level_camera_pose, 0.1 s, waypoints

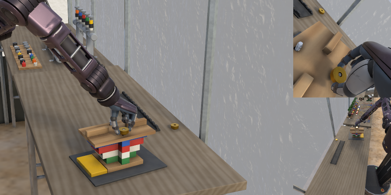R -56 547 1187, 0 100 0, 86 0 51, 17, tips 10 20 104, 16 60 106, 6 38 54, -8 36 48, -19 34 44. Base. Camera 676, 1 35 94, 100 -2 0
R486637547500600500586500551017t500500500i500500500m500500500r500500500l500500500 B500500500

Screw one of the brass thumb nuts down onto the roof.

R486637547500600500529500596015t501502500i498498500m500499504r500499504l501499503
